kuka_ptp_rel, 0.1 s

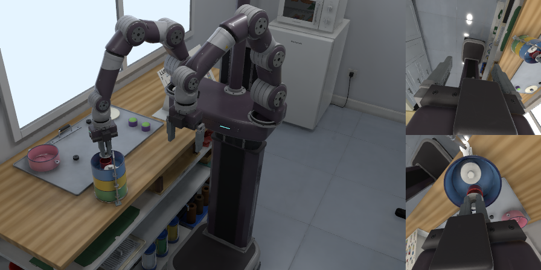R joints 20 21 42 92 1 26 -81, 400 -307 188, -1 1 -100, 87 -50 -1, 14. L joints -21 11 14 100 0 55 21, 410 57 387, 0 0 -100, 0 -100 0, 94. Torso joints 879. Base. Camera 1352 652 1174, -72 -41 -56, -51 86 4

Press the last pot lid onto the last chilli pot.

R: PTP_REL {A1 0.04, A2 1.00, A3 0.29, A4 -0.62, A5 0.03, A6 -0.69, A7 -0.07}
R: GRIP(0.2)
L: PTP_REL {A1 -0.01, A2 -0.06, A3 0.01, A4 0.07, A5 -0.01, A6 -0.03, A7 0.02}
